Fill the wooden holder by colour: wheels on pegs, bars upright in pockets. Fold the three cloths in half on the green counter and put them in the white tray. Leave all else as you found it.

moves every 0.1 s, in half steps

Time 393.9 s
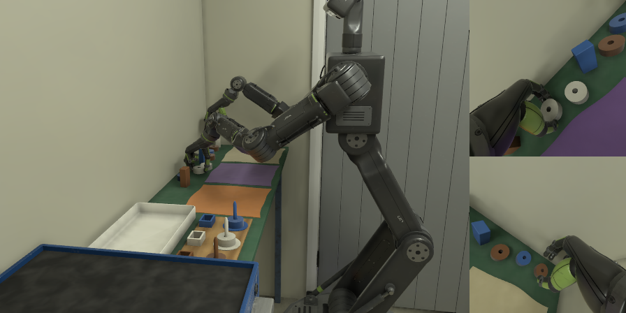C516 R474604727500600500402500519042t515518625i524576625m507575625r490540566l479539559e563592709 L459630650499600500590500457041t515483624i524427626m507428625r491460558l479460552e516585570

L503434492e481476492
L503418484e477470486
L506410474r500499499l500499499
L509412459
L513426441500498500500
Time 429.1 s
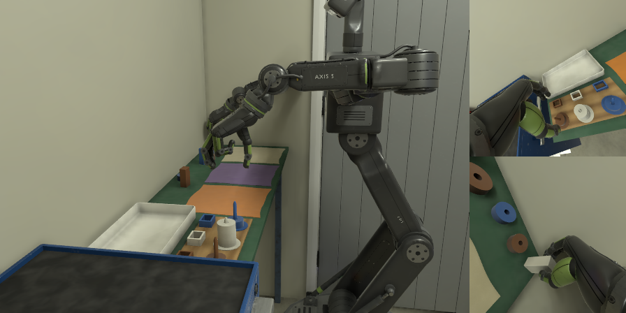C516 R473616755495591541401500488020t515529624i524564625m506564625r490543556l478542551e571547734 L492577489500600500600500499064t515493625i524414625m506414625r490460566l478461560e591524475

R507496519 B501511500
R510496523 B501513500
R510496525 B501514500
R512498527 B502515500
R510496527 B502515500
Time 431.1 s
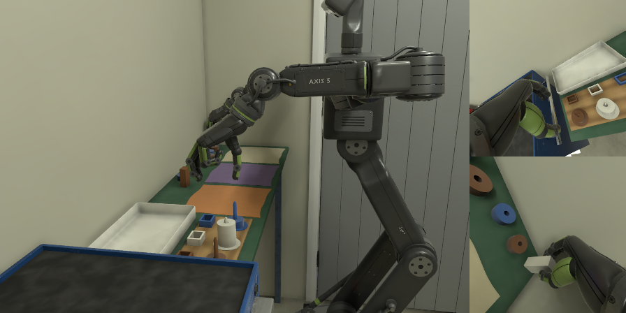C516 R474614755495591542401500488020t515529624i524564625m506564625r490543556l478542551e567549714 L485577469500600500600500499064t515493625i524414625m506414625r490460566l478461560e585524455

R503450492
R505442486
R508430473
R511428459
R511442439500502500500
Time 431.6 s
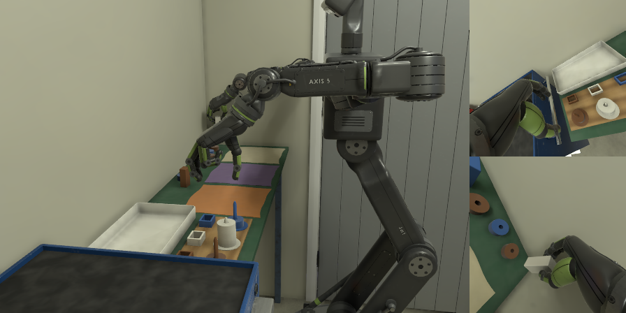C516 R475598748494591542401499488020t515529624i524564625m506564625r490543556l478542551e573543717 L485577469500600500600500499064t515493625i524414625m506414625r490460566l478461560e585524455

R508462424500504500500
R507476414500510500500
R507486414500514498500
R505492412500514500500e492490499
R503494410500514500500e484492495
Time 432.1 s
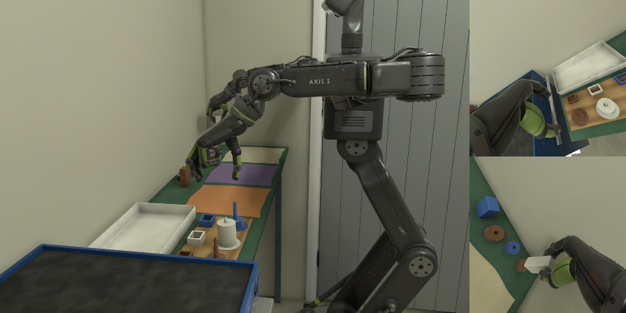C516 R477594725499591542400499498020t515529624i524564625m506564625r490543556l478542551e576540717 L485577469500600500600500499064t515493625i524414625m506414625r490460566l478461560e585524455

R503496410500516500500
R503498412498516500500
R503498412498514500500
R503498412500514500500
R501500412500514500500
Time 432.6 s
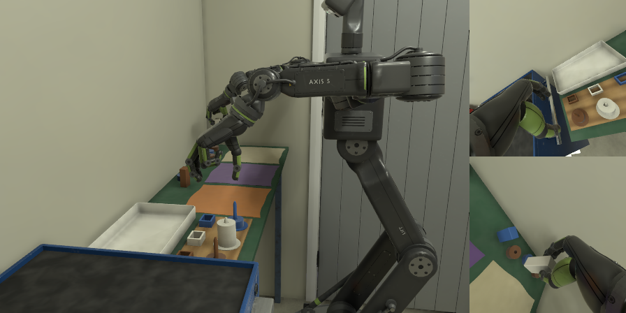C516 R477594701504591542401499512020t515529624i524564625m506564625r490543556l478542551e568541715 L485577469500600500600500499064t515493625i524414625m506414625r490460566l478461560e585524455

R501500412500514500500
R501500414500514498500e438496475
R501500412500514498500
R501498414500516500500
R501500412500516500500
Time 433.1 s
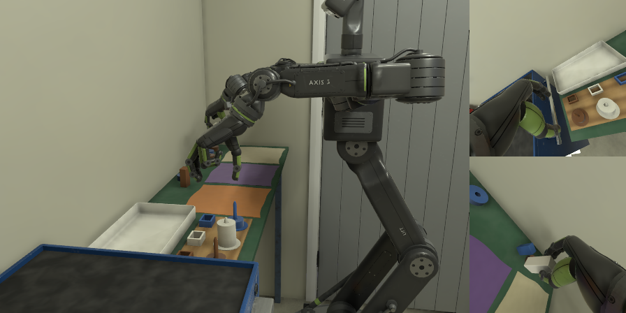C516 R477595677510591541403500525020t515529624i524564625m506564625r490543556l478542551e551542708 L485577469500600500600500499064t515493625i524414625m506414625r490460566l478461560e585525455

R501500416500514500500
R499500414500514500500
R501502414498514500500
R501502414498514500500e435506435
R499500414500514500500e437500431
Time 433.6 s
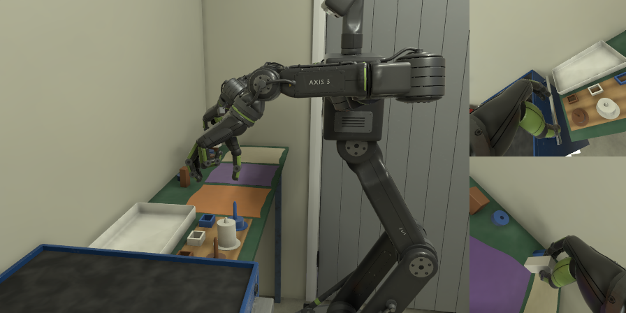C516 R477595654515591539407500538020t515529624i524564625m506564625r490543556l478542551e534544693 L485577469500600500600500499064t515493625i524414625m506414625r490460566l478461560e585524455

R499500414500514500500e438482423
R501502414500514498500e442464419
R501498416500514500500e447450414
R501500414500514500500e451454408
R499500416500514500500e461486411
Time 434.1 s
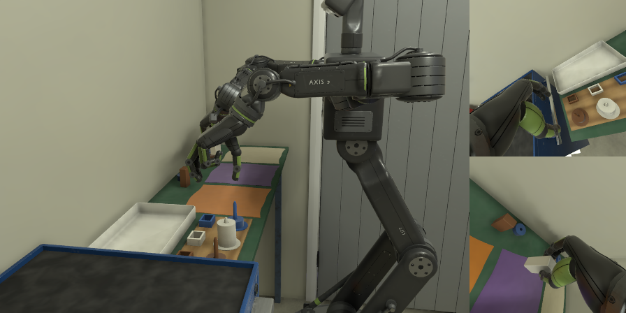C516 R476596630521591537413500549020t515529624i524564625m506564625r490543556l478542551e519536671 L485577468500600500600500499064t515493625i524414625m506414625r490460566l478461560e585524455

R499500416500514500500
R501502416500514500500
R499500414500514500500
R499500416498514502500
R500500426498508502500
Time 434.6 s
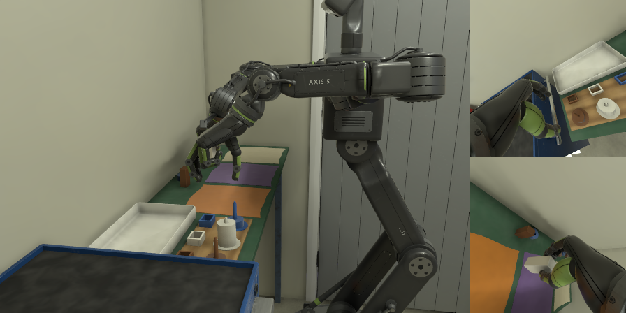C516 R476597607525591533420500560020t515529624i524564625m506564625r490543556l478542551e513540648 L485577468500600500600500499064t515493625i524414625m506414625r490460566l478461560e585524455

R503500438500504500500
R502498454
R503498468
R501498484
hold
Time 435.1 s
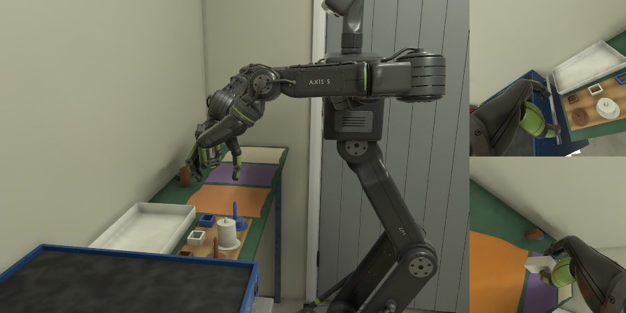C516 R476597597526591534421500561020t515529624i524564625m506564625r490543556l478542551e513541636 L485577468500600500600500499064t515493625i524414625m506414625r490460566l478461560e585524455

hold
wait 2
R504498502
R504502502e500494496
hold
R502498502
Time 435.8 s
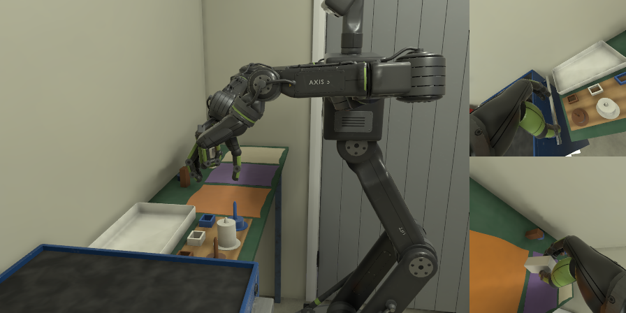C516 R476598597526591533421500561020t515529624i524564625m506564625r490543556l478542551e513541636 L485577469500600500600500499064t515493625i524414625m506414625r490460566l478461560e585524455

hold
hold
B501502502
B503507512
B506516527
B509526543
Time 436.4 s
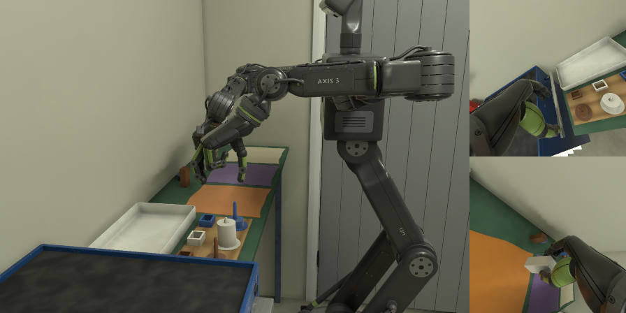C516 R473598588524591534418500557020t515529624i524564625m506564625r490543556l478542551e509541630 L489576460499600500600501505064t515493625i524414625m506414625r490460566l478461560e588524452

B511534556
B513540565
B514543570
B514543572
B513541569
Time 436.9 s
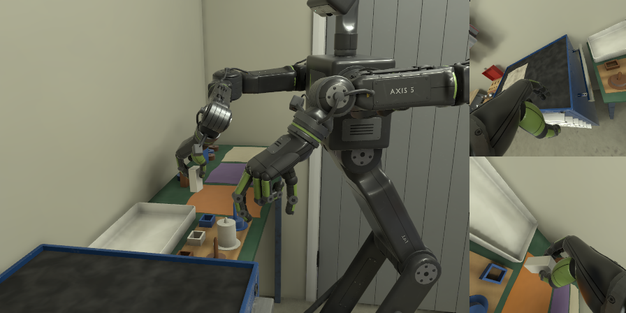C516 R466598536515590540406500535020t515529624i524564625m506564625r490543556l478542551e491541589 L513578416500600501596500529064t515493625i524414625m506414625r490460566l478461560e610524435

B512538563
B510531552
B507522538
B504513522
hold
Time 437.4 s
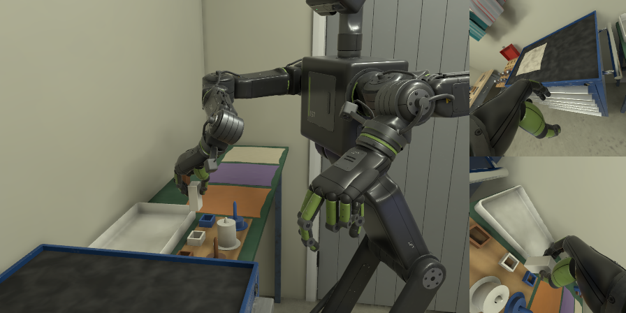C516 R468598506509590542402500521020t515529624i524564625m506564625r490543556l478542551e485541559 L533577395499600501590500543064t515493625i524414625m506414625r490460566l478461560e629524427

hold
hold
hold
hold
hold
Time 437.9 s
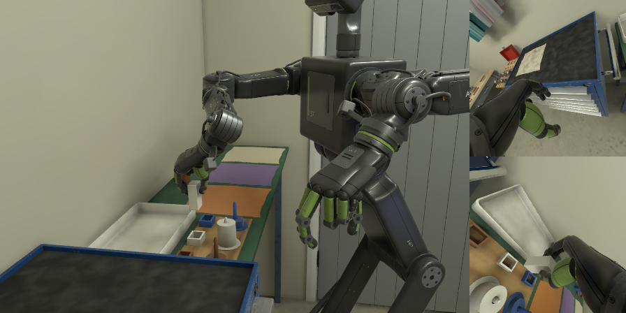C516 R468598508509591541402500521020t515529624i524564625m506564625r490543556l478542551e485541558 L532577396500600500590500543064t515493625i524414625m506414625r490460566l478461560e628524427

hold
R502498506
hold
hold
R502508496
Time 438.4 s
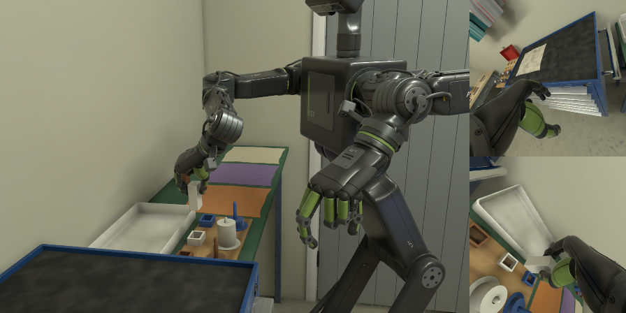C516 R468598508509591541402500521020t515529624i524564625m506564625r490543556l478542551e485541559 L532577396499600500591500543064t515493625i524414625m506414625r490460566l478461560e628524427

R503522488500500502500
R503530488500498504500t502517495i498490497m500491496
R503532492e511530487
R502534496e509536493
R502534500500500502500e511536491
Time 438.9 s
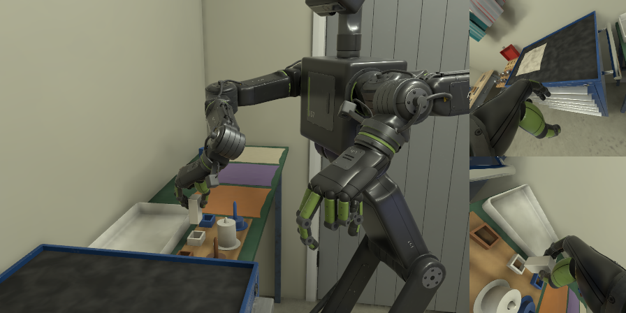C516 R468607505507591542402498520020t516529624i523564625m507564625r490543556l478542551e487547556 L532577396499600500590500543064t515493625i524414625m506414625r490460566l478461560e628524427

R502534500500500504500e510536495
R502530500498500504500e510538495
R502520500
R502506502
hold
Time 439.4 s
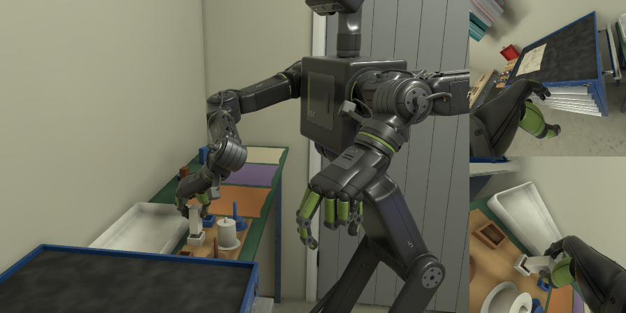C516 R468613505505591541402497520020t516529624i523564625m507564625r490543556l478542551e488554555 L532577396499600500590500543064t515493625i524414625m506414625r490460566l478461560e628524427

hold
hold
R500500502500498500500
R500506502
R500508502498498500500
R502508502
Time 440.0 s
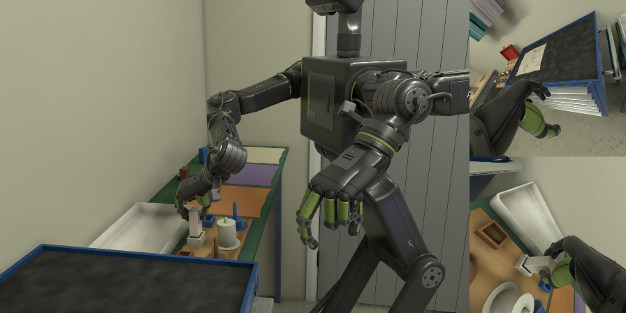C516 R468615504505591541402497519020t516529624i523564625m507564625r490543556l478542551e488555556 L532577396499600500590500543064t515493625i524414625m506414625r490460566l478461560e628524427

R502506502
R502506502
R502506502
R502508502
R502508502e506518496
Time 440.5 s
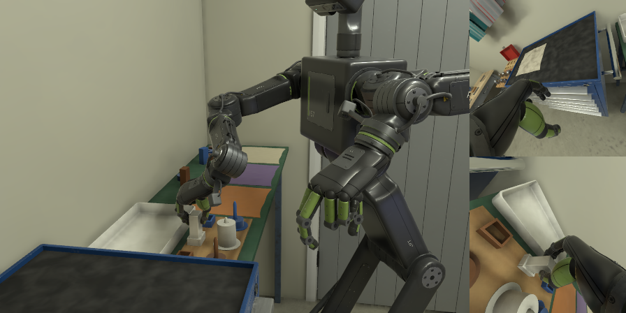C516 R468618504505591541402497519020t516529624i523564625m507564625r490543556l478542551e489557556 L532577396499600500590500543064t515493625i524414625m506414625r490460566l478461560e628524427

R500508502e508522499
R502508504e506518496
R502508502t500517495m499492497
R502508502
hold
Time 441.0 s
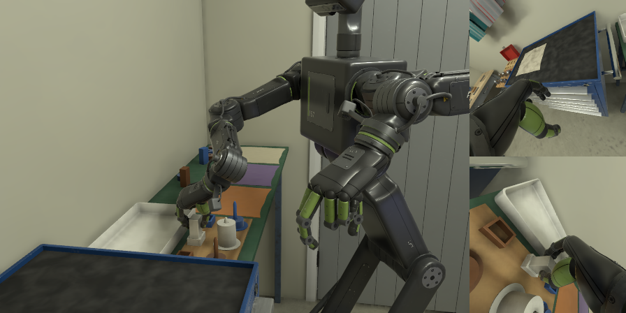C516 R468620504505591541402497519020t515529624i523564625m507564625r490543556l478542551e490560556 L532577396499600500590500543064t515493625i524414625m506414625r490460566l478461560e628524427

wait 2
Rt500511497i499494498m500495498
Rt500502500i500499500m500499500
Rt500498500i500502500m500502500
Rt500497500i500504500m500504500
Rt500493500i500508500m500508500r500499501l500499501
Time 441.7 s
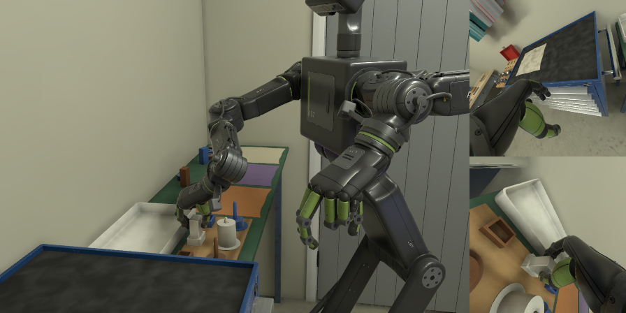C516 R468620504505591541402497519024t515527625i523566625m507566625r490543556l478542551e490561556 L532577396499600500590500543064t515493625i524414625m506414625r490460566l478461560e628524427

Rt500490500i500510500m500510500r500499502
Rt500493500i500507500m500507500r500498506l500499504
Rr500499504l501497505
Rr500499503l501498506
Rr500498503
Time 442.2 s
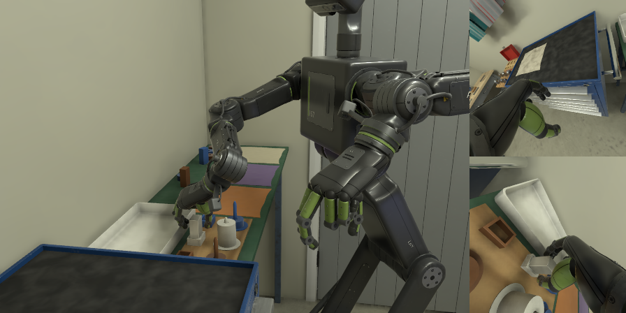C516 R468620504505591541402497519042t515518625i523575625m507575625r490541561l479539556e490561556 L532577396499600500590500543064t515493625i524414625m506414625r490460566l478461560e628524427

Rr500498503l500500503
Rr500499503
hold
Rr500501501
Rr500501501
R502492502t500491500i501509500m500509500r500501501
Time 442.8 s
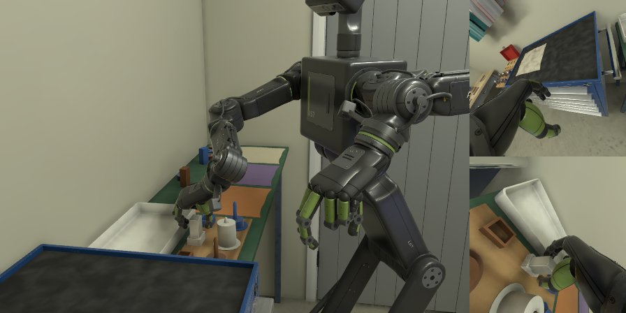C516 R468620504505591541402497519042t515518625i523575625m507576625r490540565l478539559e490561556 L532577396499600500590500543064t515493625i524414625m506414625r490460566l478461560e628524427

R502476504t500490500i501510500m500510500r500500501
R500456506
R499436508i500503500
R497424518e481450513
R493416544e467424534
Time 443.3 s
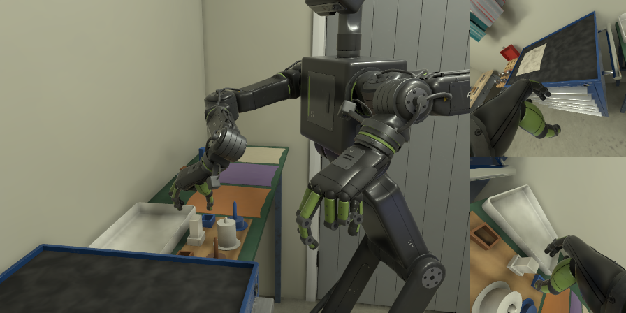C516 R467606507505591540402497519061t515508625i524585626m507585625r490540566l478539559e487554558 L532577396499600500590500543064t515493625i524414625m506414625r490460566l478461560e628524427

R488426571500502500500e461418557
R486452597498508502500e461432581
R487476613496512502500e467440594
R493492620494514502500e474456600
R497498620494514504500e482478605
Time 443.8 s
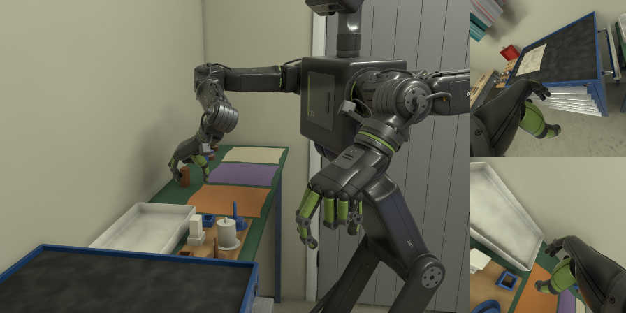C516 R464597533506593536404496527062t515508625i524585626m507585625r490540566l478539559e477536581 L532577396499600500591500543064t515493625i524414625m506414625r490460566l478461560e628524427

R501500618494514504500e488494607
R503498619494516504500e497498610
R505498617494514504500e505498611
R507500617496514504500e515498612
R507500619494514502500e525498614 Le496502498
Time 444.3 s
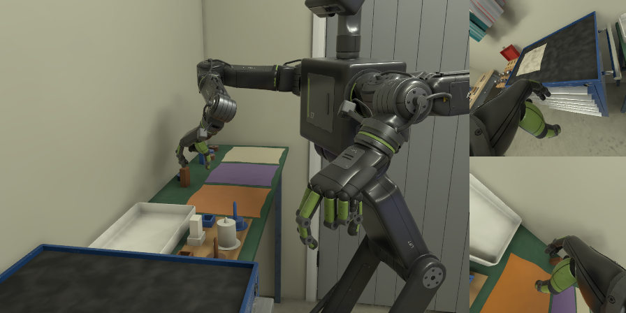C516 R464597561506595530408494538062t515508625i524585626m507585625r490540566l478539559e477535611 L532577396499600500590501543064t515493625i524414625m506414625r490460566l478461560e628525427

R509500619494514502500e535500615
R507496617494514504500e545494614
R509504617496514504500e556502609
R509500619496516504500e569502614
R511498617494514504500e582504609
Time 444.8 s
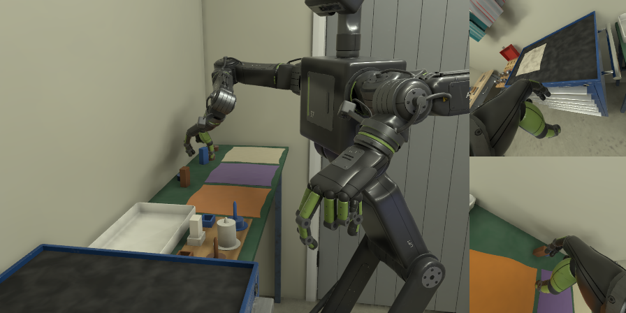C516 R466598595507597522415495552062t515508625i524585626m507585625r490540566l478539559e490535643 L532577396499600500591500543064t515493625i524414625m506414625r490460566l478461560e628525427

R511498617494514504500e596508604
R511500617494514504500e607510595 Le500498500
R511500615494514504500
R509500617494514506500
R511502617494514506500
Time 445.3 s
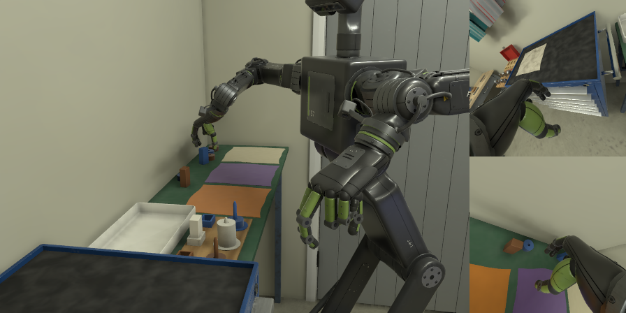C516 R469598626506599515422495562062t515508625i524585626m507585625r490540566l478539559e519538667 L532577396499600500590500543064t515493625i524414625m506414625r490460566l478461560e628524427

R511500615494514504500
R509500615494516504500
R509500617494516504500e609518521
R509502617494514504500e596522510
R507504615494514506500e584516505
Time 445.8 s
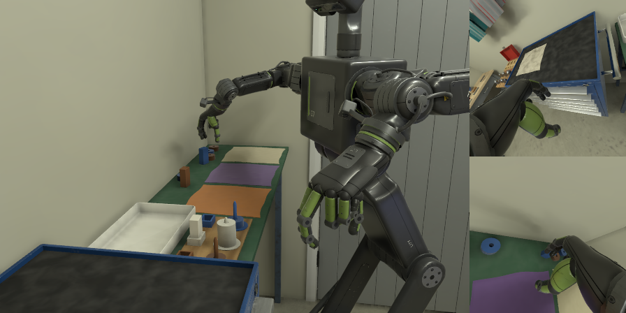C516 R471599657505600508431498572062t515508625i524585626m507585625r490540566l478539559e549543675 L533577396499600500590501543064t515493625i524414625m506414625r490460566l478461560e628524427

R507504615496514506500e568512499
R507502615496514504500e556510498
R505502615494514504500e541510495
R503506615494514504500e528508496
R503506615496514506500e516506497
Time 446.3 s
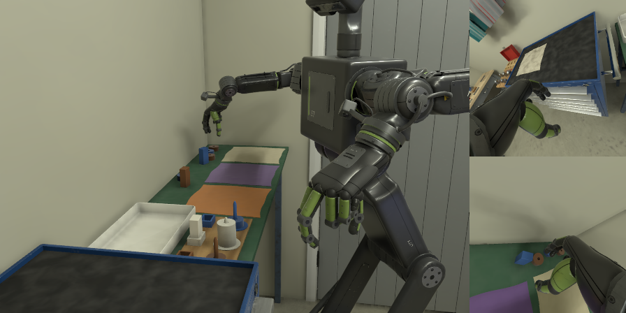C516 R472600688502600501441500581062t515508625i524585626m507585625r490540566l478539559e562546675 L533577396499600500590501543064t515493625i524414625m506414625r490460566l478461560e628524427

R503508613496510504500e506504498
R501510612e496502500
R497512612e480500502
R493518612
R490526608
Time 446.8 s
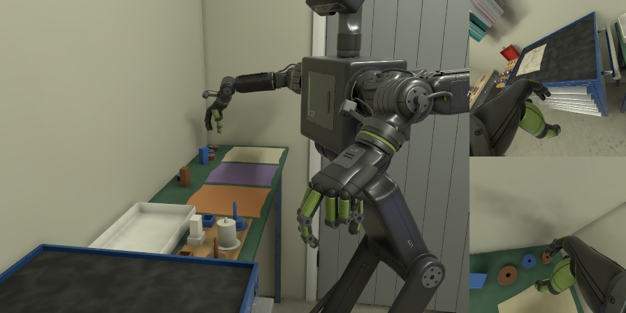C516 R472604719501600499444501583062t515508625i524585626m507585625r490540566l478539559e559546675 L533577396499600500590501543064t515493625i524414625m506414625r490460566l478461560e628524427

R488538605
R487548593
R486556571500500500500
R488556549
R492546529
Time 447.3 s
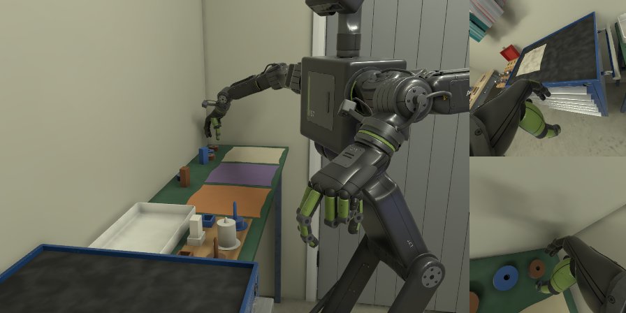C516 R470618739501600499443501582062t515508625i524585626m507585625r490540566l478539559e540543674 L532577397499600500590501543064t515493625i524414625m506414625r490460566l478461560e628524427

R495530516
R500514506502502500500
R500502500
hold
hold
hold
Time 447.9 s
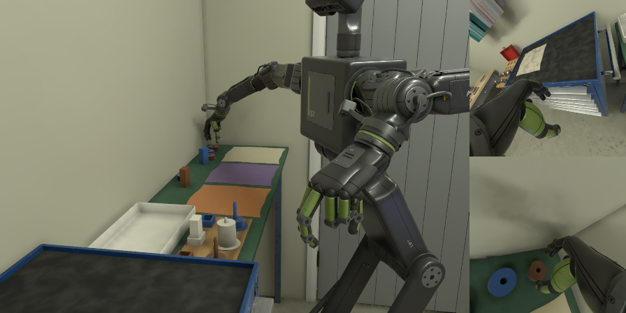C516 R469621740500600500444500583062t515508625i524585626m507585625r490540566l478539559e534542673 L533577396499600500590501543064t515493625i524414625m506414625r490460566l478461560e628524427

hold
R498498496
hold
R498496496
hold
R500498498
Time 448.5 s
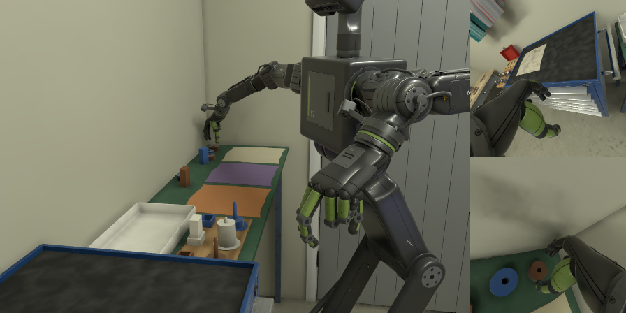C516 R469621740501600500444500583062t515508625i524585626m507585625r490540566l478539559e534542673 L533577396499600500590501543064t515493625i524414625m506414625r490460566l478461560e628524427

hold
R502506498
R502520496
R504530496
R502532498
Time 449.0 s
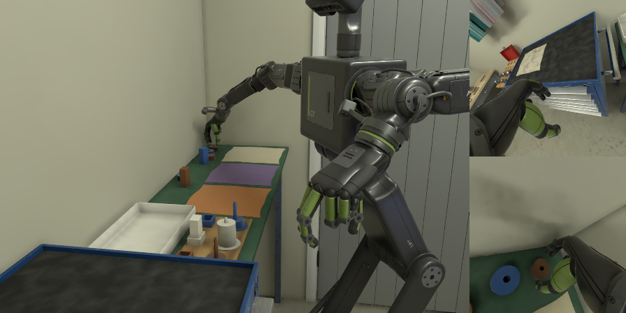C516 R469625739500600500444500583062t515508625i524585626m507585625r490540566l478539559e531542672 L533577396499600500590501543064t515493625i524414625m506414625r490460566l478461560e628524427

R502534498
R502534498e473518488
R502524498e487520493
hold
R502508496i500502500
